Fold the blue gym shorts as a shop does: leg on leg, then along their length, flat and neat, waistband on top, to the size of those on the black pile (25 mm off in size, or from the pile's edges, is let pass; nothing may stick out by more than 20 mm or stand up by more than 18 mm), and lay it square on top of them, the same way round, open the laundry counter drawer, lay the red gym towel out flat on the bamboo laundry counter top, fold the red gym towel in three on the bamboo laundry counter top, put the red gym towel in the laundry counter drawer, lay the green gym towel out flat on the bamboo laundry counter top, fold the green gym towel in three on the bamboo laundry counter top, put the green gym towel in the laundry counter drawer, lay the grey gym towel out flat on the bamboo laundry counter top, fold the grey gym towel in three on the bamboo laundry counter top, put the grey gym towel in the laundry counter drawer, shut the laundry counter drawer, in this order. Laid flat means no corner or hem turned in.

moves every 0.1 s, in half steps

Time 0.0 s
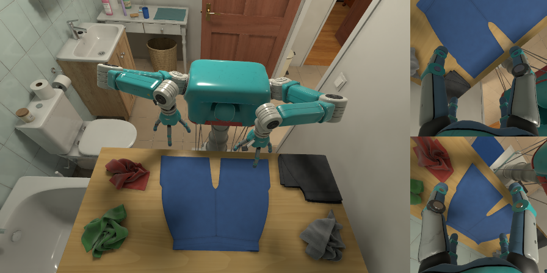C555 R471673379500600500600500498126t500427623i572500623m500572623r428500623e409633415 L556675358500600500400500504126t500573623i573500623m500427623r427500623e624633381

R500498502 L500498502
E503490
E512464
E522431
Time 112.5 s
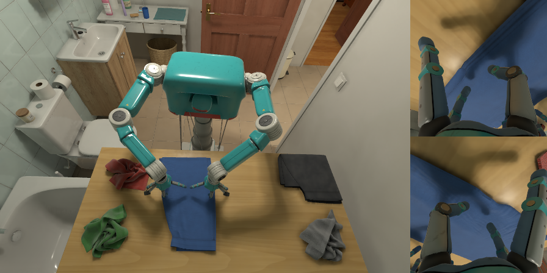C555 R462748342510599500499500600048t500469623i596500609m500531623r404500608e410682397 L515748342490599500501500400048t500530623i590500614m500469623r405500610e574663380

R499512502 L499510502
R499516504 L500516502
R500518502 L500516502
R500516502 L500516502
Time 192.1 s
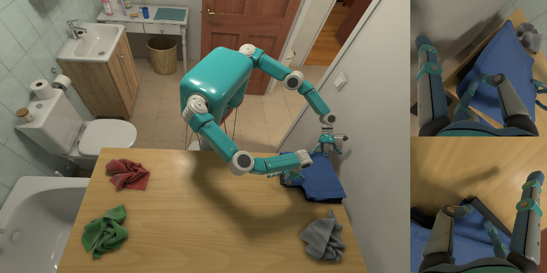C555 R619747359501600500503500600031t500478623i594500611m500522623r405500610e546690349 L685745392505567426507425434004t500508623i592500612m500491624r404500608e633680477

hold
hold
R496496500t500492500m500512501 L496492502t500507500m500487502
R497484499t500490500m500514501 L496482502t500515500m500476501
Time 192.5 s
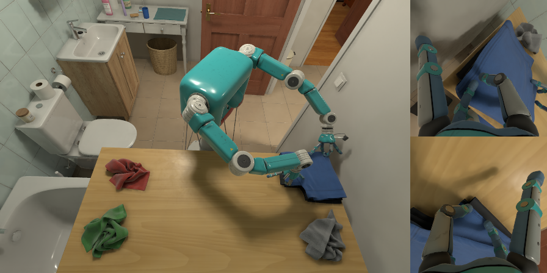C555 R618747359500600500503500600039t500474623i594500611m500526624r405500610e546690349 L684744392505567426507426434010t500511623i592500612m500488624r404500608e633679477

R499474498t500490500m500514500 L497474503t500520500m500468499
R499468498t500497500m500503499 L499470507502500499500m500470497
R497466497t500502500m500497499 L498468510506500499500m500477497
R492466493m500495499 L493466510506500499500
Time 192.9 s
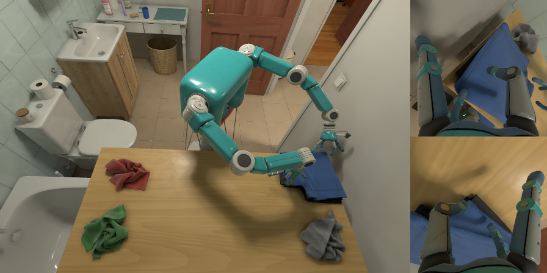C555 R618741358500600500503500600050t500469623i594500611m500532623r405500609e546687348 L684738394505569428507428431057t500529623i592500612m500458622r404500608e634671478

R488468488 L488464512506498499500m500497500
R485470485501500502500 L483466516508498499500m500510502
R481470482 L480468520508500499500m500514502
R478472479m500499500 L479468521506500499500m500513501
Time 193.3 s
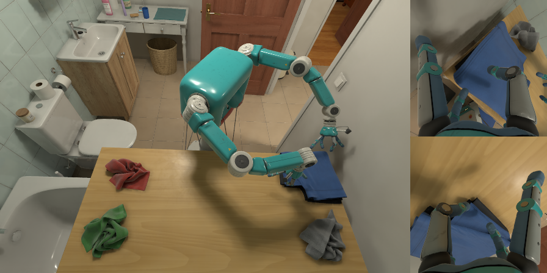C555 R615735354500600501503499600046t500471623i594500611m500530623r405500609e543684345 L681732397507573432506431428051t500529623i592500612m500465623r404500608e634658479

R472476477 L477470521506500499500
R470480478 L475474522507500501500
R473484479 L474478520507500501500
R477488482 L480482518506500499500
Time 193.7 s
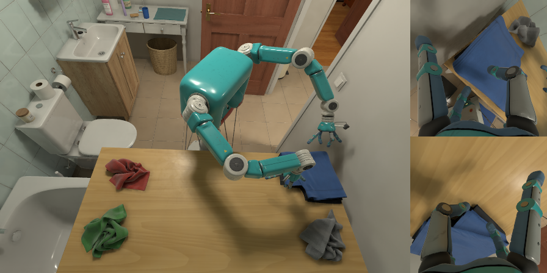C555 R609731349500600501503499600045t500471623i594500611m500529623r405500609e537682341 L676727402507576435507435424046t500529623i592500612m500470623r404500608e632647482

R486492489 L488488512
R494496496
hold
hold
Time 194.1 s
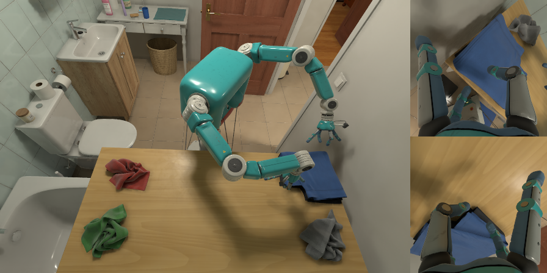C555 R608731348499600501503499600045t500471623i594500611m500529623r405500609e536682340 L675726403507576436507436424046t500529623i592500612m500470623r404500608e632645483

hold
hold
R498492490497508499500t500498500m500502500 L504504505498500501500t500496500m500504500
R497488479496516495500 L509512509496500500500
R497486473496520491500t500498500 L511516510496500500500t500496500m500504500
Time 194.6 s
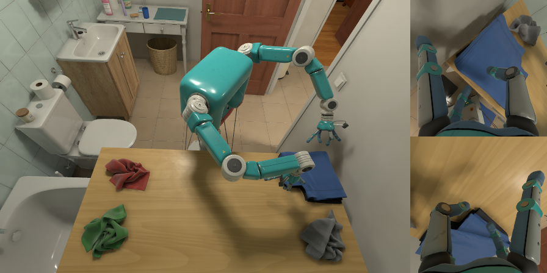C555 R608730346501600499509501600048t500469623i594500611m500530623r405500609e535682339 L676728404507576435507435425041t500527623i592500612m500473623r404500608e633646484

R497486473496522491500 L511516510494500501500t500496500m500504500
R497484469496526491500m500501500 L514518511494500501500t500496500m500504500
R499486468493526490500i503500497 L516520512494500501500t500496500m500504500
R498488466493528490500 L514520511494502501500t500496500m500504500
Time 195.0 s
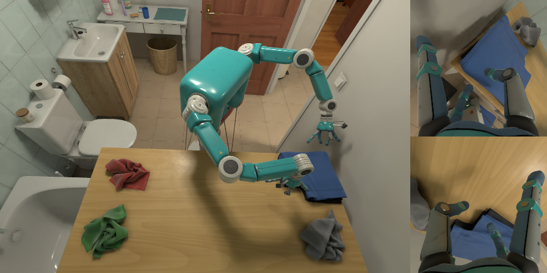C555 R608727340507600496525503597050t500469623i594500611m500531623r405500609e531681337 L679732405506573432507432427033t500523623i592500612m500476623r404500608e637652488

R498488461493530490500 L511520510491502500500t500496500m500504500
R498490461494530487500 L510520508491500500500t500496500m500505500
R498492461494530487500e483490490 L511518506494500501500t500496500m500505500
R497494460496530486500e485494491 L508516503494500501500t500496500m500505500
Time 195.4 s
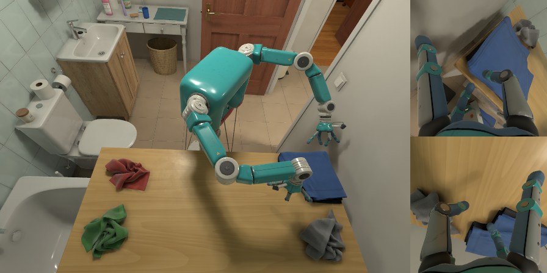C555 R608726330514598488549504587050t500469623i594500611m500532623r405500609e528680335 L682737407505569428507427431022t500517623i592500612m500482623r404500608e640659491

R497496460498530486500 L508518503t500496500m500505500
R500498461498530486500 L508518503497500499500t500496500m500505500
R500498461498530486500 L504516500497500499500t500496500m500505500
R502498460500530485500 L504514500496500502500t500496500m500505500e506528508
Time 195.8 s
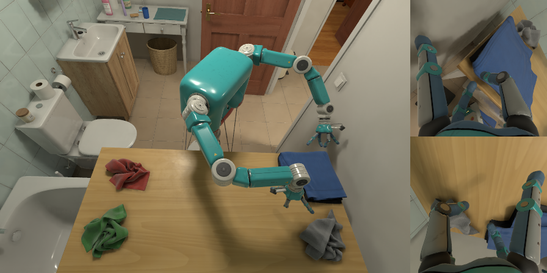C555 R609726321521596482568499574050t500469623i594500611m500532623r405500609e524680334 L684742407505567426507426433012t500513623i592500612m500487623r404500608e641664492

R503500462500530485500 L505512502t500497498m500506497
R504502465498528486500 L504512505497500499500t500485491i502500498m500522486r503500503
R503502468498526486500 L501510502497500499500t500496498i504500497m500507496r501500500
R503502468501524487500 L503508501497500499500t500487492i502500499m500519487r504500503
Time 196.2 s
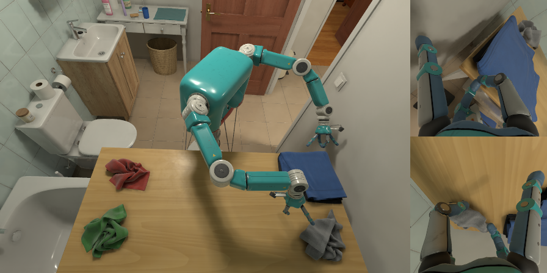C555 R610726313527593477581490557050t500469623i594500611m500532623r405500609e523682333 L685745408505565424507424435000t500506620i592500612m500497619r404500609e642669493

R504504470501522487500 L500508500t500492496i496500503m500511493r507500505
R504504474500520489500 L500506500498500501500t500499500i493500505m500502500r508500506
R502504479499518492500 L498504501498500501500t500503501i495500504m500496502
R501500488 Lt500504502i506500495m500493504r491500492
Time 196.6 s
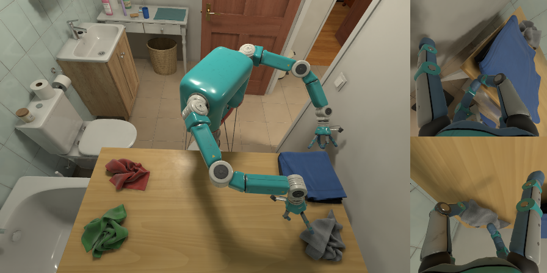C555 R611728306531591472588483544050t500469623i594500611m500532623r405500609e522683333 L686747407505564424507423436000t500507621i588500615m500496620r416500618e642672493

R499498498499504498500 L499498503t500501500i507500495m500498501r489500491
R498496501 Lt500490494i504500496m500513491r491500493
Lt500480486i499500501m500528477r497500498
L500496500t500477483i495500504m500530472r501500501
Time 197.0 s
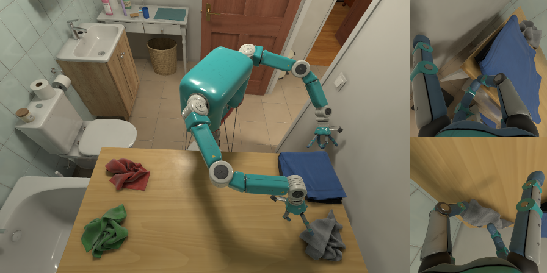C555 R611728306531591472589483542050t500469623i594500611m500532623r405500609e523684333 L686747408505564424507423436000t500505620i593500611m500497619r410500614e642672493

L498496496t500485489i495500504m500521482r506500504
L498498495t500491493i495500504m500512490r507500505
L499496492t500498497i494500504m500503497
L498498490t500504501i494500504m500494502r506500504
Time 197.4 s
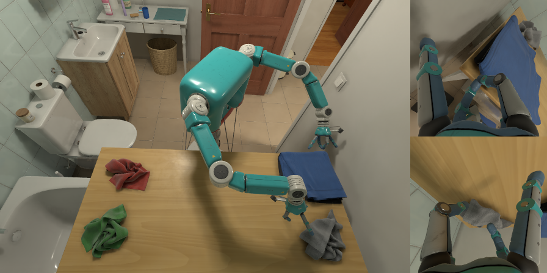C555 R611728306531591472589483542050t500469623i594500611m500532623r405500609e523684333 L686747406505564424507423436000t500506620i588500616m500497618r415500618e642673492

L500498489t500504502i496500502m500494503r500500499
L500498489r496500497
L498496490t500489493i501500499m500515490r493500495
L498496490t500476481i499500500m500532470
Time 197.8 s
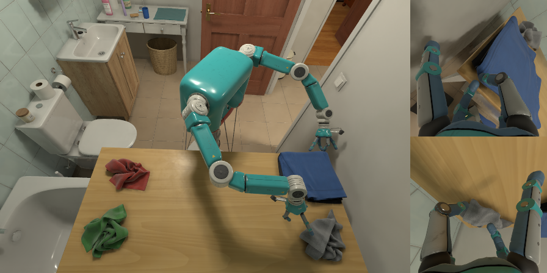C555 R611728306531591472589483542050t500469623i594500611m500532623r405500609e523684333 L686747404505564424507423436000t500507620i584500618m500495620r417500619e640674489

L499496492t500472473i497500502m500536458r496500497
L499498494t500474476i495500503m500532462r499500499
L498498496t500474475i494500503m500531463
Lt500473475i496500502m500531464r499500499
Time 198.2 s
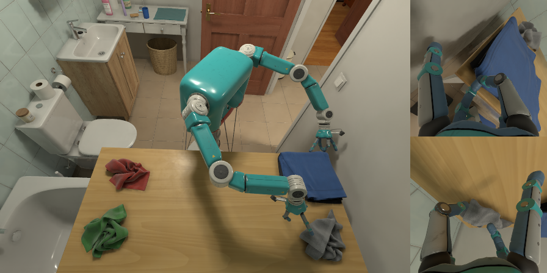C555 R611728306531591472589483542050t500469623i594500611m500532623r405500609e523684333 L686747402505564424507423436000t500505619i580500620m500499617r417500619e640675488

Li497500501r498500499
Li497500501
L498496501t500473475m500532464
Lm500532465
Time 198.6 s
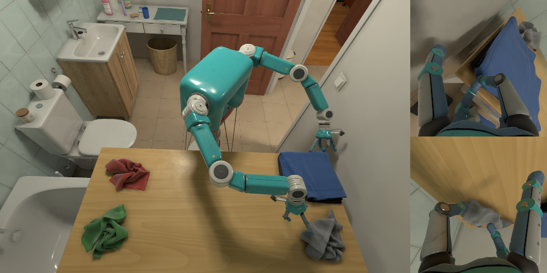C555 R611728306531591472589483542050t500469623i594500611m500532623r405500609e523684333 L686747402505564424507423436000t500505620i576500622m500499617r416500618e640675488

L499496503t500474476m500531466
L498494514t500483485i505500498m500522479r497500498
L494490527t500504498i513500493m500497498r496500497
L492482532499500498500t500523503i516500490m500473506r491500493
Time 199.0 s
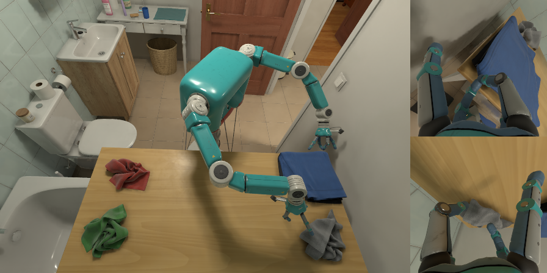C555 R611728306531591472589483542050t500469623i594500611m500532623r405500609e523684333 L685746406505564423507423436000t500508619i583500618m500498616r413500616e641672491

L489478529499498498500t500525503i514500491m500469506r493500494
L485470526499498498500t500521504i511500492m500473506r493500495
L483460521499498498500i506500495
L480454518500496496500i503500497
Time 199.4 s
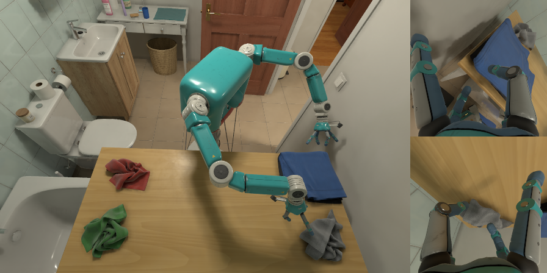C555 R611728306531591472589483542050t500469623i594500611m500532623r405500609e523684333 L682739411508564423507423437048t500531623i595500610m500470623r407500612e644663499

L477448517500496496500t500501500r496500496
L475444518500496496500
L474446516501496497500
L473452514503496497500
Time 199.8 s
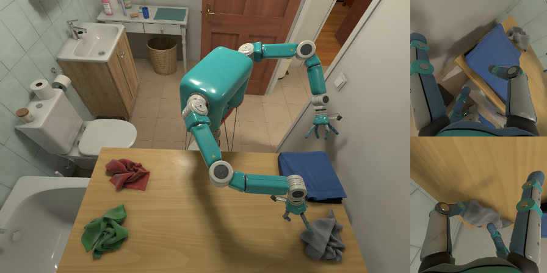C555 R611728306531591472589483542050t500469623i594500611m500532623r405500609e523684333 L677728414513564424506423436050t500532623i596500608m500468623r404500609e643652506

L472456515505496498500
L470458516505496498500
L469460514505496498500
L468464512505496498500
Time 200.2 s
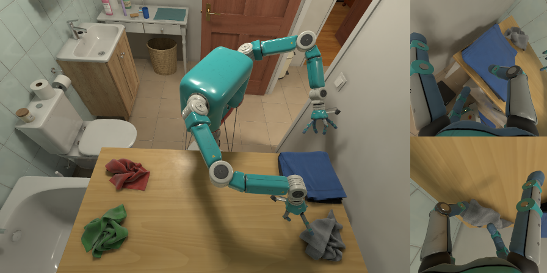C555 R611728306531591472589483542050t500469623i594500611m500532623r405500609e523684334 L671720417516567427507426433050t500532623i596500608m500468623r404500608e640640509

L470464511505498498500
L472468510505498498500
L473474508505498498500
L483484506
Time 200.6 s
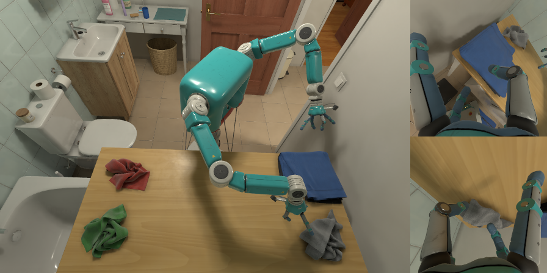C555 R611728306531591472589483542050t500469623i594500611m500532623r405500609e523684334 L665714419519569430506428431050t500532623i596500608m500468623r404500608e636631509

hold
hold
hold
hold
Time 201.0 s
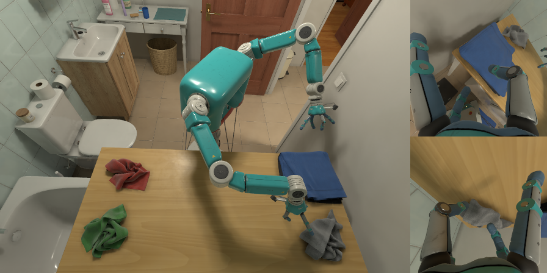C555 R611728306531591472589483542050t500469623i594500611m500532623r405500609e523684334 L665714419519569430507428431050t500532623i596500608m500468623r404500608e635631509

L498496501499498498500
L499496498
L500494496497494499500
L500492491496488500500
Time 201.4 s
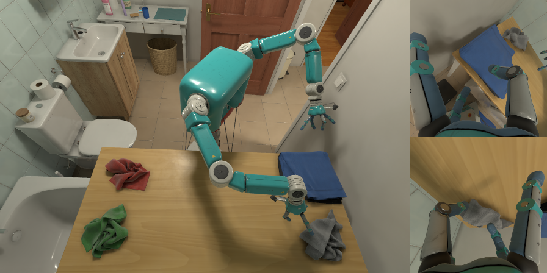C555 R611728306531591472589483542050t500469623i594500611m500532623r405500609e523684334 L666714419522568430509427432050t500532623i596500608m500468623r404500608e636631510

L503490492496482500500e511518510
L503490492498478501500e513522514
L502490499501474502500e514522516
L499490507504470505500e515526519
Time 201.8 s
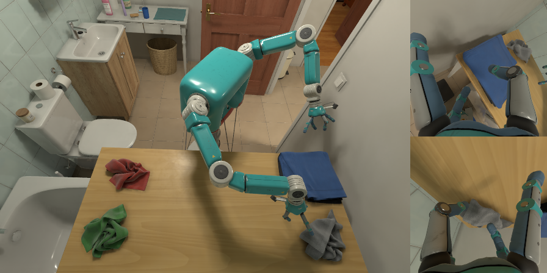C555 R611728306531591472589483542050t500469623i594500611m500532623r405500609e523684333 L667712417533568435521427435050t500532623i596500608m500468623r404500608e638635512

L493494519510470508500e517530523
L485498531516472512500e517530523
L475498542523474516500e516530526
L465498553529478520500e514530527
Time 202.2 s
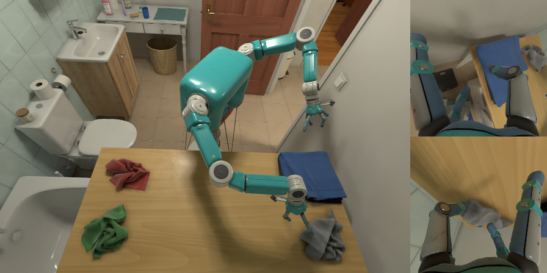C555 R611728306531591472589483542050t500469623i594500611m500532623r405500609e523684333 L663713425537580453542440432050t500532623i596500608m500468623r404500608e642642517

L455496562532486523500e512530527
L447490568536494526500e510528528
L442486572536500528500e508526527
L442482570534504526500e506522524
